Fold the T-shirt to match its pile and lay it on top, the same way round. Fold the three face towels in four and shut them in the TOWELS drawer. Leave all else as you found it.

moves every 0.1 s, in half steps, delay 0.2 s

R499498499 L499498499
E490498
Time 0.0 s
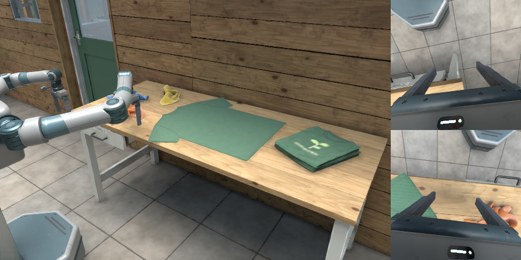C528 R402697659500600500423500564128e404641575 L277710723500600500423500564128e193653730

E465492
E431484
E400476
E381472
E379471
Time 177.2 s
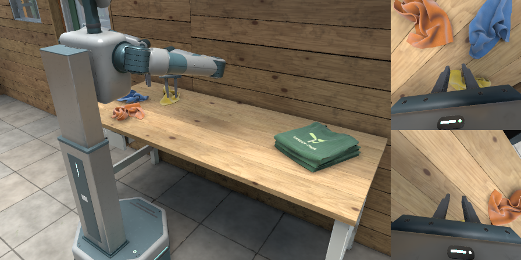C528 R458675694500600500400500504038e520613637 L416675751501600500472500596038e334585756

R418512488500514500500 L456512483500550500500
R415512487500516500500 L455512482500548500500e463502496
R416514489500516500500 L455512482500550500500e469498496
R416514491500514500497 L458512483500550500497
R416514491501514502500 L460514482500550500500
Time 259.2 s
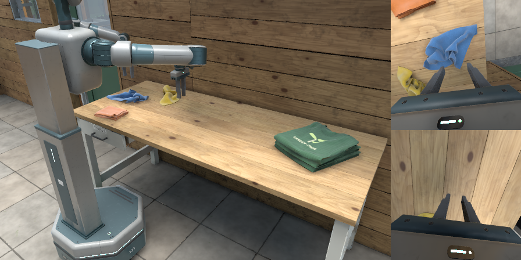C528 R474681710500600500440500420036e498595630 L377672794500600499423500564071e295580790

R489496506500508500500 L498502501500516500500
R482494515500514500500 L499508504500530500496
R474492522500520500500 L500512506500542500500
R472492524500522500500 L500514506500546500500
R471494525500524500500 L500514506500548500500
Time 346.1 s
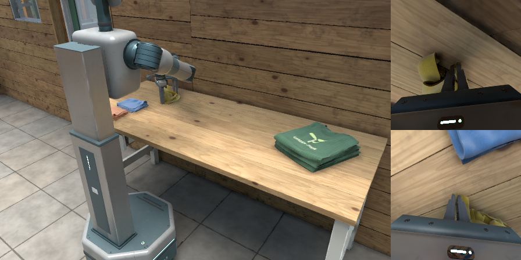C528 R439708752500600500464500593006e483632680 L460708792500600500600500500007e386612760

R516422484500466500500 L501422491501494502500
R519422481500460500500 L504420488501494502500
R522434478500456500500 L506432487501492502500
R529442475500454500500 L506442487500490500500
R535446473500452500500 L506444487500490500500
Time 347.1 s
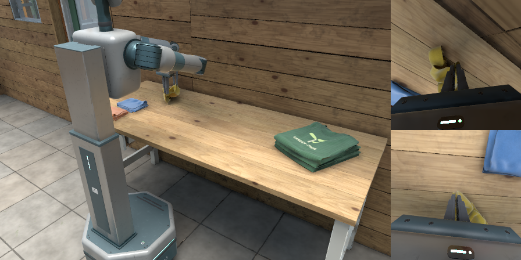C528 R450685744500600501421500561005e502619676 L462686788499600500599501510007e382599764

R562432453500450500500 L510434473500490500500
R561432451500450500500 L509434471500490500500
R559434452497450499500 L508434470500490500500
R557436451497450499500 L508434470500488500500
R557434451497450499500 L507432466500484500500e506464500
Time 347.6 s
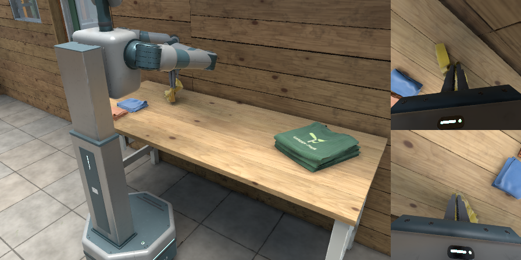C528 R462672735500600501405500530005e515611668 L464673783499600500599501517007e381592765

R558432448498450501500 L505430460500480500500e504458501
R558428442500450500500e556450453 L501428449500478500500
R559428437500450500500 L499426437500476500500
R557424434500450500500 L495424425500474500500
R556424430498450501500 L491424419500472500500
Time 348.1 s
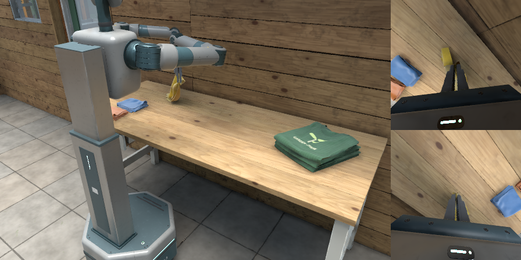C528 R474659725500600501400500496005e527601659 L465659775500600500596500529007e380584766

R554424429497452499500 L484426412499472503500
R552428429497450499500e547440439 L483426408499472503500
R545430434499450498500e544426438 L479428408498474501500
R541432435500450500500 L477432409498474501500
R533434438498454501500 L473434410498474501500
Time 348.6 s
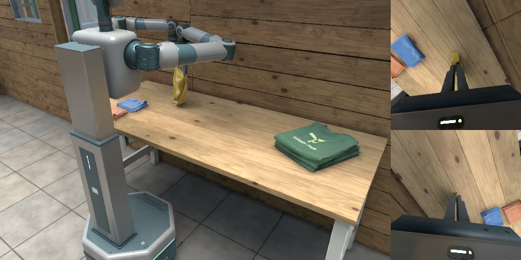C528 R485645712500600501407501463005e537590646 L463645758499600501588500547007e378576766

R527438438498458501500 L469436409498472501500
R520438436498462501500e523458450 L465436406500472500500e494456496
R513438434500468500500e523440445 L460438404500474500500e494452494
R505438428499472498500e520438447 L455438401498474501500
R499442424499474498500e518448447 L452442398498474501500
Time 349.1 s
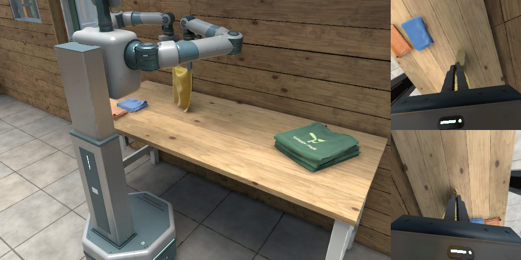C528 R490632700500600501422500438005e543580635 L457632741500600501578500562007e376567766

R490446421498474501500 L448446398499474503500
R483450421498474501500 L445448396499474503500
R476454424498474501500 L441452398499474503500
R471458428498476501500 L441458402498476501500
R475470447498482501500 L454470429498482501500
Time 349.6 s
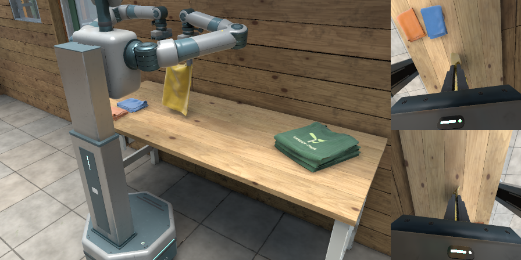C528 R489622685500600501434501425005e546571625 L447622721499600501566500575007e375557764

hold
L488492483
hold
hold
hold
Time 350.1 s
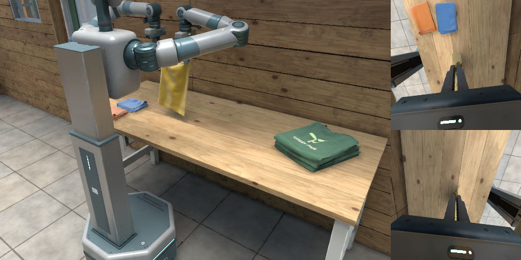C528 R486618678500600500440500420005e547569622 L441618712499600500560500580007e375553763

hold
hold
R495498498 L496498499
R494498500 L496500499
hold
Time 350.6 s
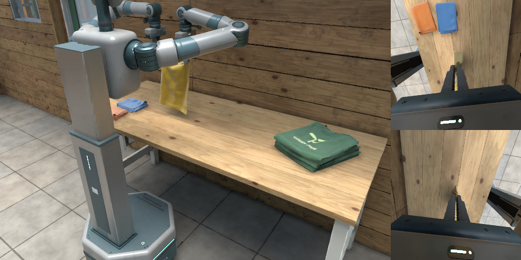C528 R486618678500600500440500420005e547569622 L441618712499600500560501580007e375553763

hold
hold
L497498499
hold
hold
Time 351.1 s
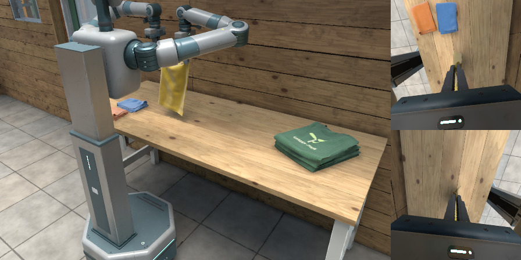C528 R485618678500600500440500420005e547569623 L441618712499600500560501580007e374554763

hold
hold
hold
hold
hold
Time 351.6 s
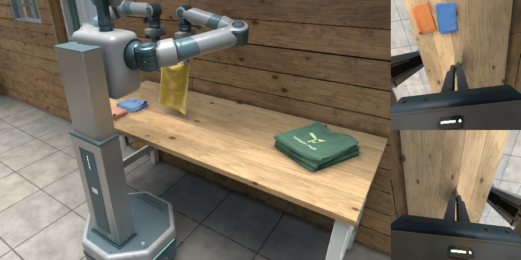C528 R485618678500600500440500420005e547569623 L441618712499600500560501580007e374554763

hold
hold
hold
hold
hold
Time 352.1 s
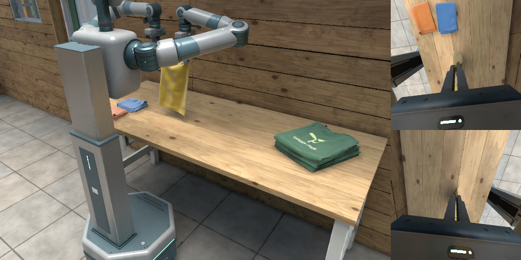C528 R485618678500600500440500420005e547569623 L441618712499600500560501580007e374554763

hold
hold
hold
hold
hold
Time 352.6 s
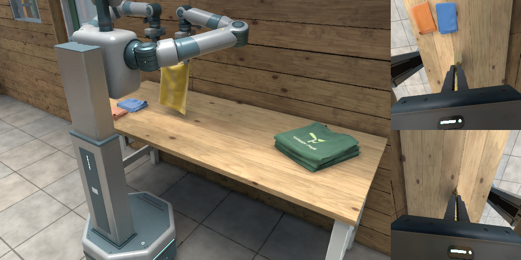C528 R485618678500600500440500420005e547569623 L441618712499600500560501580007e374554763

hold
hold
hold
hold
hold
